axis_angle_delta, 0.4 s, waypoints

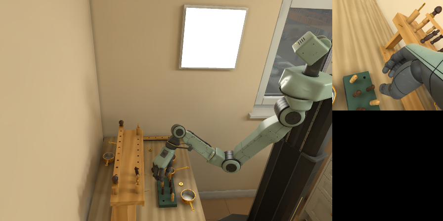R 593 -243 171, -1 -1 -100, 93 37 -1, 28, tips 19 33 149, 31 80 150, 8 80 150, -14 48 80. Base. Camera 1056 593 1147, -41 -76 -51, -89 45 5

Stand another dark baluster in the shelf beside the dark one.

position: -0.4 -0.2 -8.8; rotation: 0.31 -0.32 0.89 2.3; gripper: 2.9; thumb: 0.1 0.1 0.0; index: -0.1 0.0 0.0; middle: 0.0 -0.1 0.0; ring: 0.0 0.0 0.0
